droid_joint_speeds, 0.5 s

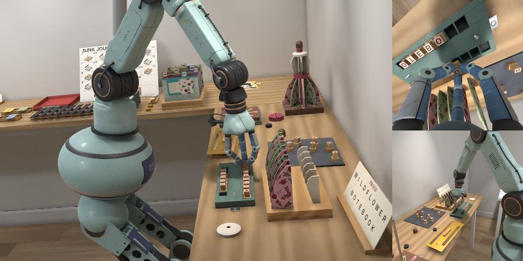R joints 30 24 110 13 35 -74, 396 -232 63, 7 1 -100, 83 56 6, 11, tips 0 -14 147, 11 6 147, -12 8 147. Torso joints 228. Base. Camera 525 -1549 604, -18 93 -31, 98 16 -11

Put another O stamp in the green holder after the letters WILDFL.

[0.00, 0.06, -0.03, 0.01, 0.02, 0.03, 1.00, 0.000, 0.000, 0.000, 0.000, 0.000, 0.000, 0.000, 0.000, 0.000, 0.000, 0.000, 0.000, 0.000]
